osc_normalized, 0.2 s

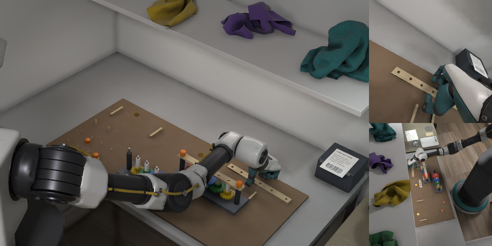R 562 -614 17, 6 8 -99, 82 -57 0, 19, tips 17 23 106, 17 71 108, 6 44 74, -10 40 66, -21 39 60. Base. Camera -861 -511 1263, 80 7 -60, 13 -99 5

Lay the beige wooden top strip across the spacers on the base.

[-0.001, -0.002, -0.061, 0.000, 0.000, 0.000, 0.60, 0.000, 0.000, 0.000, 0.000, 0.000, 0.000, 0.000, 0.000, 0.000, 0.000, 0.000, 0.000, 0.000, 0.000, 0.000, 0.000, 0.000, 0.000]
